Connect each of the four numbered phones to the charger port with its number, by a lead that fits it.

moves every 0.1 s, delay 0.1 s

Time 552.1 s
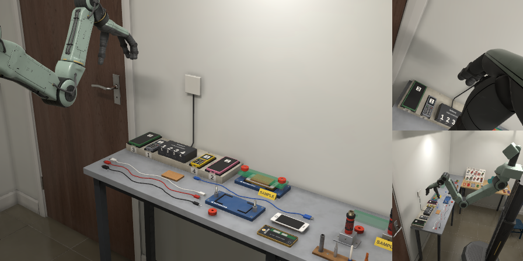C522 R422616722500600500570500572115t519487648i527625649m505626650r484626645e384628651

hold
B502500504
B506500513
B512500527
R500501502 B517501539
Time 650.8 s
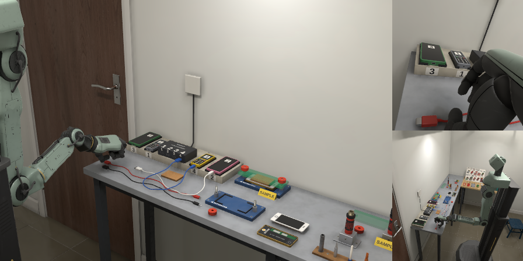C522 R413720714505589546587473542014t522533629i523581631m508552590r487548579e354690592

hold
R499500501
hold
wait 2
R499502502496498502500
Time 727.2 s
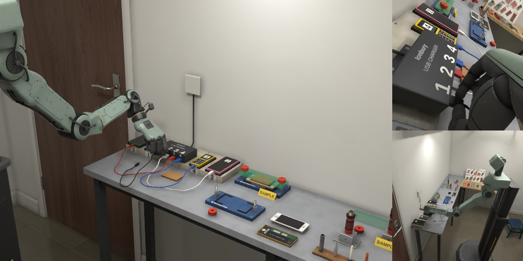C522 R461720717509600500566494425002t519540628i524570632m508554575r487552567e391664663

R503501504500500499500
hold
hold
R504501505500498500500
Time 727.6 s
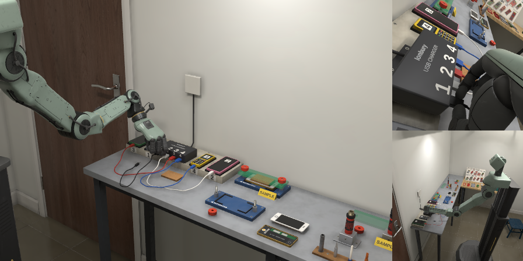C522 R461720717510600499566493425002t518541628i524570632m508554575r487552567e391664663

R505501506501496499500
R505501506502495499500
R505501506503496499500t509528483
R505502506504497498500
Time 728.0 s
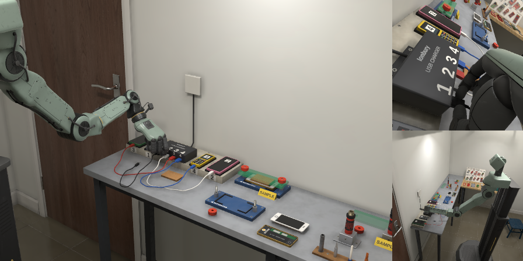C522 R462720718511599501570493428002t517541628i524570632m508554575r487552567e390666661

R505502506504498498500
R505502507
hold
hold
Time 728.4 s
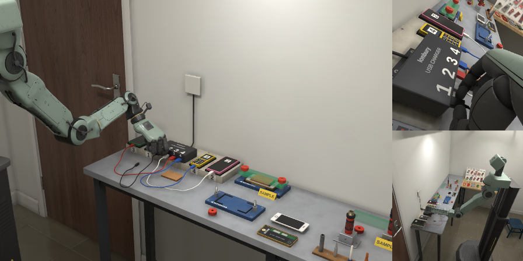C522 R463720719514599505571494429002t518541628i524570632m508554575r487552567e389667659

hold
hold
hold
hold
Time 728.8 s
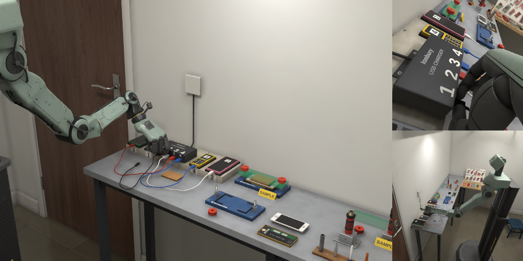C522 R463720719514599505571494429002t518541628i524570632m508554575r487552567e390667659

hold
hold
R501502502t505520489i504479487
R500503501t501506497i501493497
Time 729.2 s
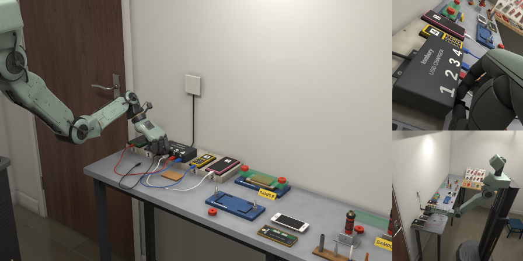C522 R463720719514599505571494429002t518540628i524570632m508554575r487552567e390667659

Rt500499500i500501500
R500502500500499500500
R499502499500499499500t500498500i500502500
R497501496499499498500
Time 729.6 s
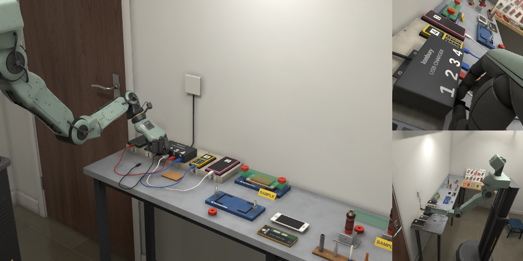C522 R463720719514599506571494430003t518540628i524571632m508554575r487552567e389668659

R493501491497497493500t500496500i499504500
R490500487495496489500t502495500i499508499m500499505r500498504
R489502487495496489500i499506499m500498508r500498506
R492504489497497491500t503499500i500503499m500499510r500499506
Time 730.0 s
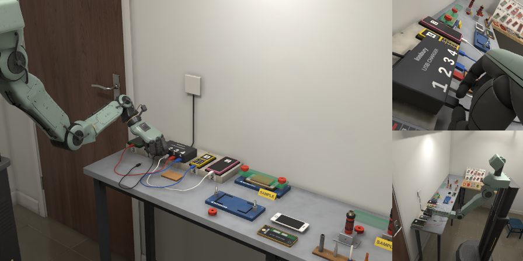C522 R460720714527596501573480434011t520535628i524578631m508553580r487550570e383674653

R495506493498498495500t502501501i500499500m500500507r500499507
R498505497m500500506r500499506
R499503499r500498505
Rt501501500r500499503
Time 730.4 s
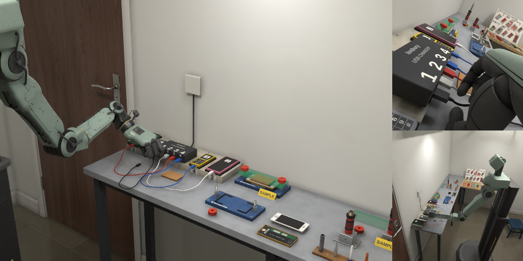C522 R459722712531595500573476436010t522535629i524577631m508552588r487549578e380676650

R500500500
hold
Rm500500501
hold
Ri500498500
R500497500502499499500t500501499i500498499
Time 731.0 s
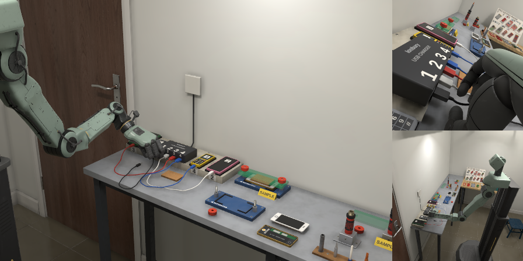C522 R459722712531595500573476436009t522536629i524577631m508552590r487548580e380676650

R498494499504499499500t501504498i501495498m500500497r500500498
R492493497507499499500t500499500i500499500m500501500r500500501
R485494496510499499500t500503499i500497499m500500499r500500499
R475497494513500500500t499499501i499502501m500500502r500500501
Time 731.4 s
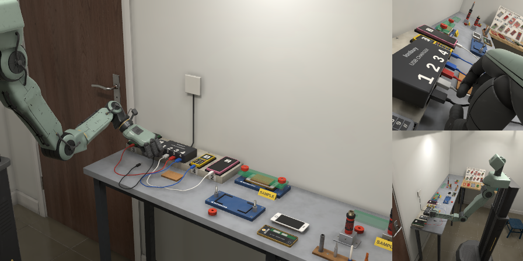C522 R456719712532594510574482435006t523538628i524574630m508552589r487548579e377680644

R467500493513500502500m500500501
R465504492511501503500t500499501
R467506493509502503500
R475506495506502503500
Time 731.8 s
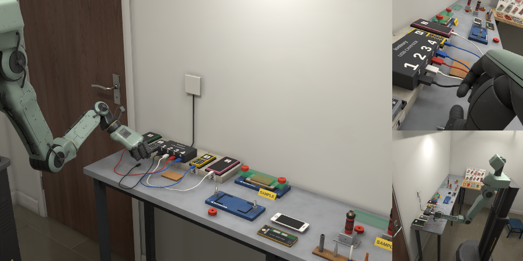C522 R441720709530592527573496432007t522538629i524575631m508552589r487548580e369685633

R485504497504501502500
R493502498
R498500499500500501500
hold
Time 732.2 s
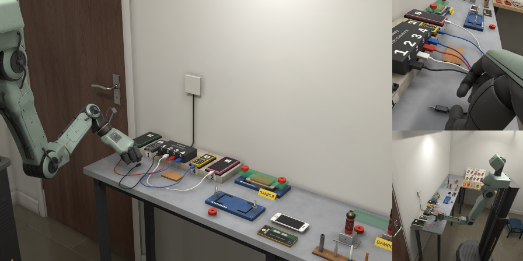C522 R436721708529591530573500431007t522538629i524575631m508552590r487548580e368686630

hold
hold
R503504503497498502500
R506509506494495505500
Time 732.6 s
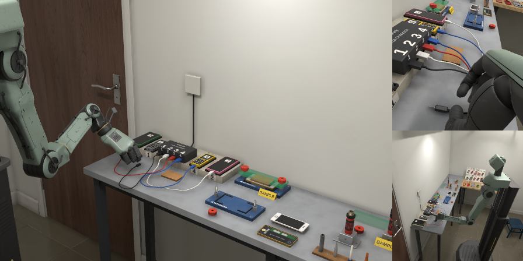C522 R436721708528592529573500431007t522538629i524575631m508552590r487548580e368686631

R509515510491493508500
R510519510489492509500
R507517508492493507500
R503513504
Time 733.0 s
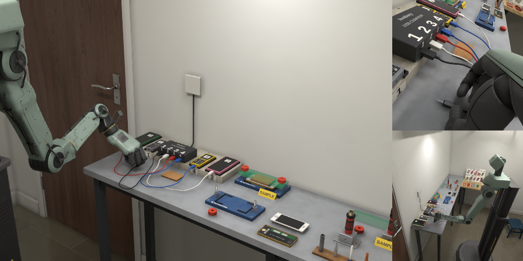C522 R440729712514597518580499440007t522538629i524575631m508552590r487548580e373683638

R500509501499499501500
R500505500
hold
hold
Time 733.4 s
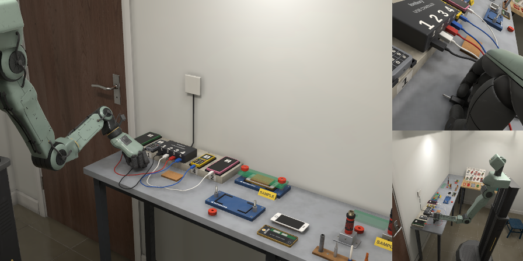C522 R440732713512598516581500441006t522538628i524575630m508552590r487548580e373683639

Rt500503500i501497500
Rt500505500i501495500
hold
Rt500503501i500496501
Ri500496501
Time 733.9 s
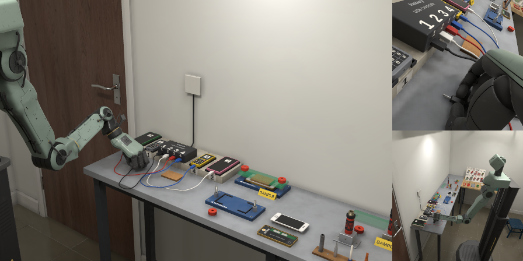C522 R440732713512598516581500441000t523542628i525571630m508552590r487548580e373683639

Rt500502501i500496501
Rt500499500i500499499
Rt500503498i501496497m500500497r500500498
Rt501508496i502492495m500499496r500500496
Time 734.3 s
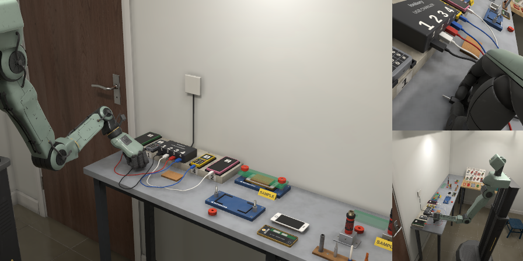C522 R440731713512598517581500441000t522543628i524569631m508552589r487548580e373683639

Rt501509496i502491495
Rt501509496i501491496m500500496r500500496
Rt501509496m500500496r500500497
Rm500500496r500500497
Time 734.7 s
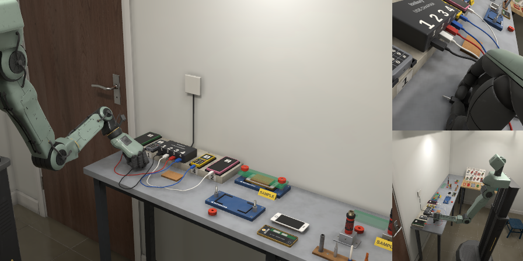C522 R440732713512598517581500441000t522544627i525568630m508552584r487549575e373683639

Ri502490495m500500496r500501497
hold
R500501499m500500496r500501497
R500499499
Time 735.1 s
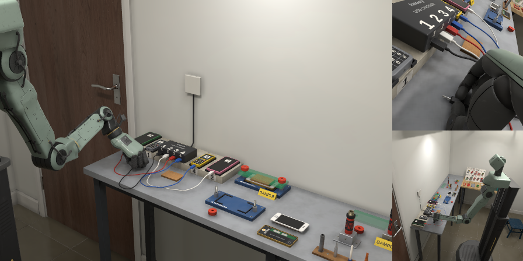C522 R440732713512598516581500441000t522543628i525568630m508552580r487549571e373683639

R500495500501500500500m500501497r500501497
R500490501502500499500t501508497i501492496
R500486501504500497500t501504498i501495497m500502498r500501498
R500485502507501495500t501503499i501496498r499502499
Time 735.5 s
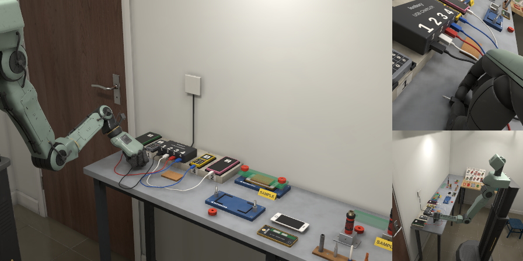C522 R440729713513597519581500441000t522544628i525568630m508553576r487550568e373683637

R500488504512501492500
R501493506517501489500
R502496508519502487500t500504499
R502498510519503487500t501505498i501495497
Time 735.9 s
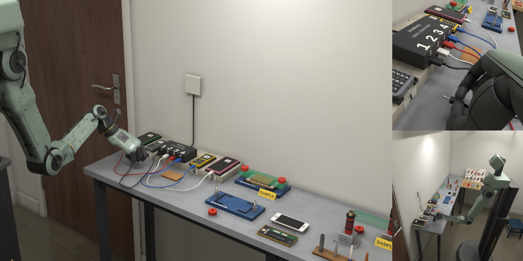C522 R441724716529587540580502439000t523543628i525568630m508554575r486552567e368687629

R502499512517504488500t501506497i501494496
R503499514514505489500t501507497i501492496
R503498514509505492500t500504498i500496498
R502498512504504496500t500503499
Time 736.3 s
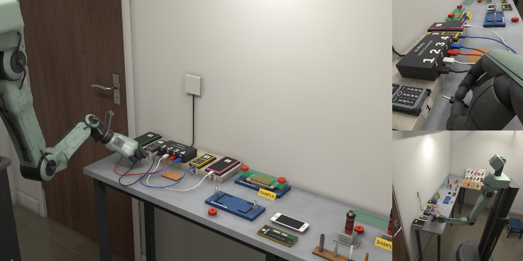C522 R443722722544572554576502435000t523543628i525568630m508554575r486552567e367687628

R502498508502503498500
hold
hold
hold
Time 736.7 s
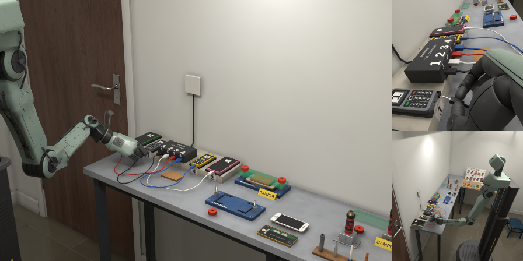C522 R444722725548569554574502433000t522543628i525568630m508554575r486552567e367686630

R500499500496500503500
R501498501491500507500
R501497502486501512500t501504499
R502498501480501515500
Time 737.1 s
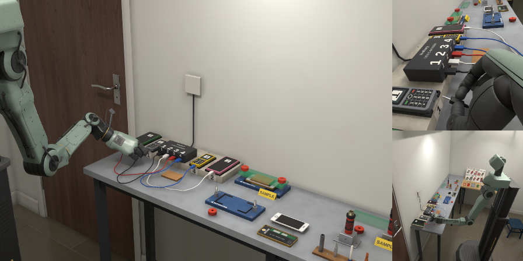C522 R444721725542577547574501432000t522543628i525568630m508554575r486552567e369684636

R502497502478501517500t501504498
R502497503478502518500t501505497i501495497
R503499504480502516500t501506497i501493497
R503501505484501513500t501507497i501492496
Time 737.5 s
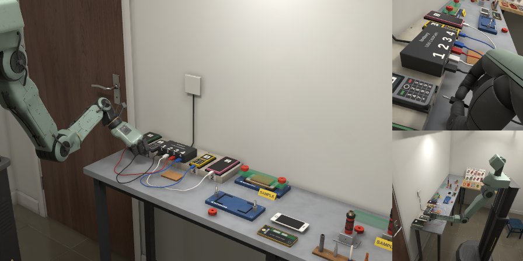C522 R444721725519597515572497431000t523543628i525568630m508554575r486552567e378674654

R503501504491500507500t501508496i502491495
R503501503497500503500t501507497i501493496
Rt501506497
Rt501503499i501496498
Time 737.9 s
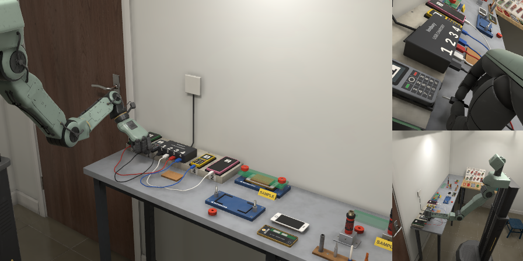C522 R445722726512599507572497431000t523543628i525568630m508554575r486552567e381670660

hold
hold
R501500502502497498500
R502500503504495497500
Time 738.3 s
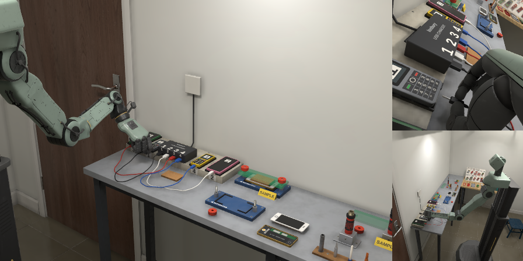C522 R445722726513599509573497432000t523543628i525568631m508554575r486552567e381670659

R502499503
R503499503500500500500
R502500503497502502500
R501500502494504504500
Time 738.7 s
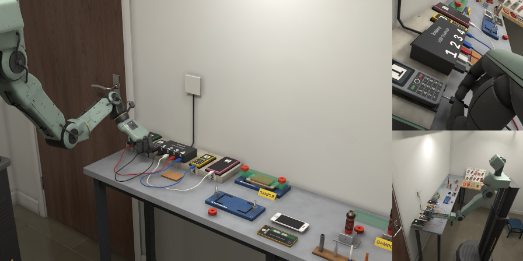C522 R446722727512599509574497433000t523543628i525568631m508554575r486552567e381670660

R501499502494505504500t500505499
R501499501495504504500
R501500501499501501500
R501500501504497497500
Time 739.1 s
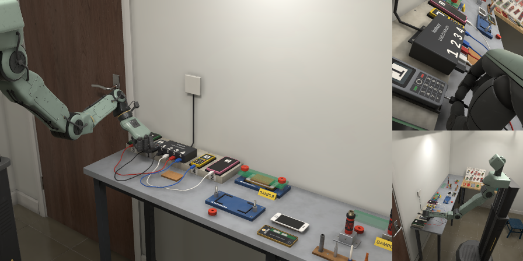C522 R446722728508600502571496429000t522544628i525568631m508554575r486552567e384664665

hold
hold
hold
hold
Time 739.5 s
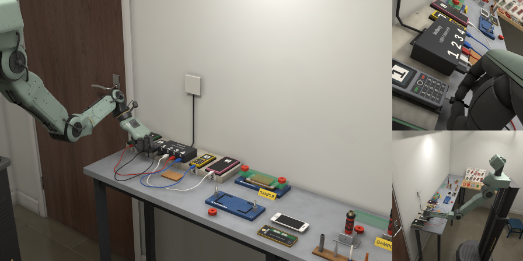C522 R446722728511599506573496431000t522544628i525568631m508554575r486552567e383667663

hold
Rt502505498i501493497m500500501r500499500
Rt502510495i502490494m500500502r501499501
R501500502501501499500t502513494i502487493m500500501
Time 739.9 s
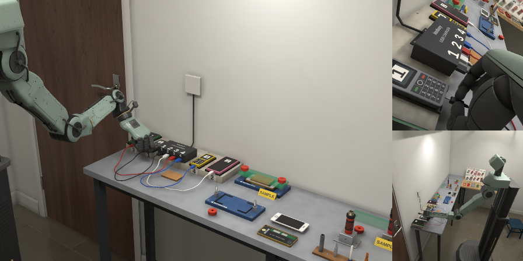C522 R446722728511599506573496431000t522544628i525568631m508554576r486552568e383667663

R503501503502502498500t502513493
R504500505501503498500t503515492i503485491m500500499r500500499
R504500506499503498500t504517490i504483489
R503500506501502500500t504520488i504480487
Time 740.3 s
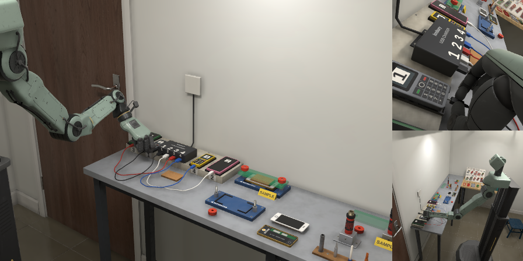C522 R447722729513599506570495429000t522544628i524568631m508554576r487551568e383665665

R504500506503501502500t505522487i505478485
R505499506t506525485i506475483
R504499505499500500500t506527482i506473480
hold
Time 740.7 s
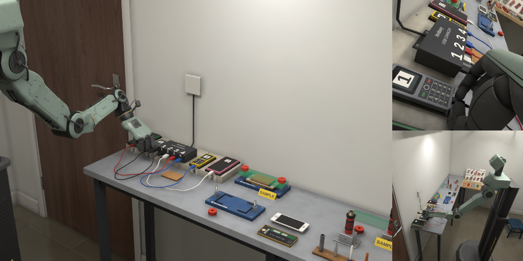C522 R448722731512599508569497428000t520545628i524568632m508554576r487551567e385663667

hold
R501499502t506521488i505479486
R500499501t502507497i502492496
R500500500t500499500i500500501
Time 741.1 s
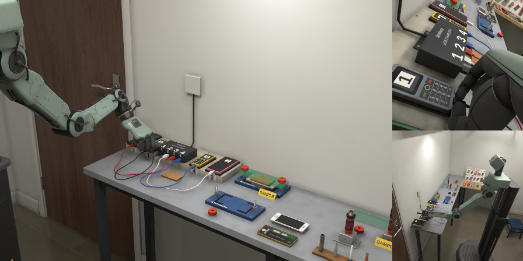C522 R448722731513599507569496428000t520545628i524568632m508554576r487551567e384664666

Ri500501500
R500498500t500498500
R499496498501500500500i500501499
R495494493503497499500t500497499i499503499
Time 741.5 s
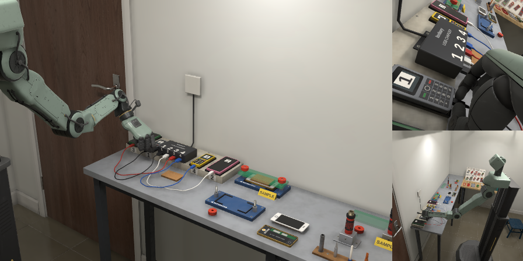C522 R448721731513599508569497428000t520543628i524569632m508554576r487551567e384664666

R491493487505494497500t501495500i499507499m500499504r500499504
R490493485506493497500i499505499m500500507r500497507
R491494486505494497500t502497501m500500507r500497508
R495496491503496498500m500500507r500499507
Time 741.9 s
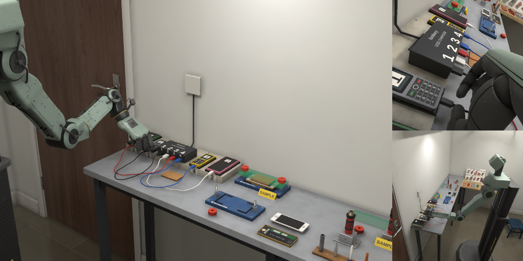C522 R444718725516597517575499434007t521538628i524575631m508554582r487549574e378675653

Rm500499506r500500505
Rm500500503r500500504
Rm500500503
hold
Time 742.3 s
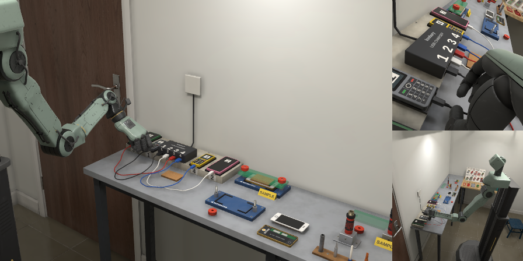C522 R444718725516597518576500436007t522538629i524575631m508553587r487548579e378676652

hold
R499496499502500499500t500497500i500502500m500500501
R498491498504500498500t500494500i499506500
R495484493507499495500t500491500i499509500
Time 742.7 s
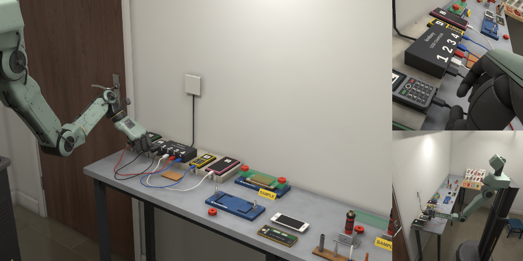C522 R444716724517596521576500435011t522535629i523577631m508553589r487548579e377677650

R491477488509499493500t500489500i499511500
R487471482510499492500t499489503i498511502
R483468478510499492500t497489509i498511508
R480467474510498492500t496489514i497510513
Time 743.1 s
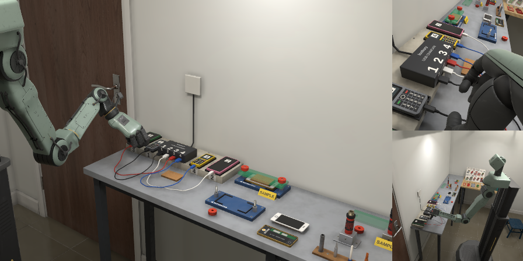C522 R440705719526591533577501437028t521524630i522589632m508553589r487548579e371684638

R478465471510498491500t499490515i499508514
R479468472509499492500i499504509
R482472476508499493500i500502505
R488480483506499495500
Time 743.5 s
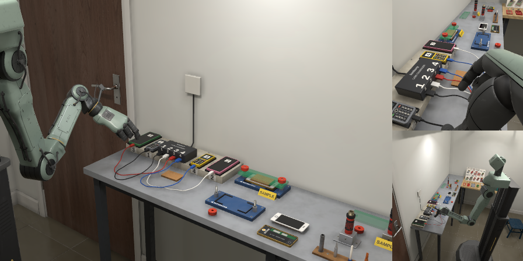C522 R431690707536581547579500439045t520512647i519600647m508553589r487548579e364688623

R492488490504499497500
R496494495502500498500t500499500
hold
hold
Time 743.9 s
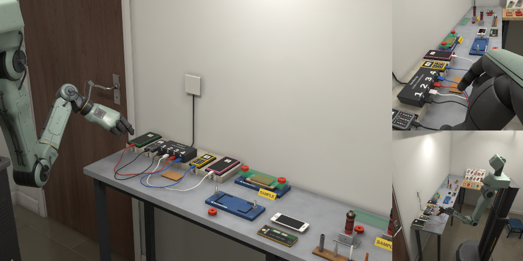C522 R428685704539576551580500439045t520512647i519600649m508553589r487548579e362689619

hold
hold
hold
hold
